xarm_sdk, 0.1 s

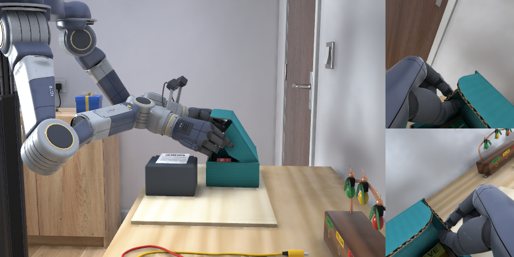R 553 -117 121, 76 39 -51, 51 -85 13, 0, tips 18 40 124, 16 54 126, 7 45 62, -11 43 56, -22 42 51. L 561 84 122, 83 -28 -49, -36 -93 -8, 0, tips 16 -43 124, 16 -56 125, 7 -45 63, -10 -43 56, -22 -42 51. Base. Camera 524 -1268 347, -5 99 -16, 100 5 0
right.set_servo_cartesian([553.1, -116.8, 120.5, 166.2, -58.0, 43.0])
right.set_gripper_position(0)
right.move_thumb(17.9, 39.8, 124.0)
right.move_index(16.1, 54.4, 125.9)
right.move_middle(6.7, 45.1, 62.4)
right.move_ring(-10.6, 43.0, 56.1)
right.move_little(-21.9, 41.7, 51.1)
left.set_servo_cartesian([560.7, 84.3, 121.6, -170.6, -60.3, -29.6])
left.set_gripper_position(0)
left.move_thumb(16.4, -42.7, 124.0)
left.move_index(16.1, -55.6, 125.2)
left.move_middle(6.7, -44.7, 63.0)
left.move_ring(-9.9, -43.2, 55.9)
left.move_little(-22.0, -42.2, 50.7)
base.move(0.0, 0.0, 0.0)

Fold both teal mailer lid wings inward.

right.set_servo_cartesian([553.7, -116.3, 114.3, 167.7, -57.3, 42.4])
right.move_thumb(16.9, 59.8, 116.0)
right.move_index(20.9, 30.9, 115.4)
right.move_middle(6.7, 45.2, 62.3)
right.move_ring(-10.8, 43.3, 56.0)
right.move_little(-21.5, 41.7, 51.1)
left.set_servo_cartesian([560.6, 83.3, 113.7, -171.4, -59.4, -29.2])
left.move_thumb(16.6, -61.4, 116.2)
left.move_index(20.2, -34.9, 116.1)
left.move_middle(6.6, -44.8, 63.6)
left.move_ring(-10.0, -43.4, 55.9)
left.move_little(-21.4, -41.3, 51.5)
base.move(0.0, -0.2, 0.0)
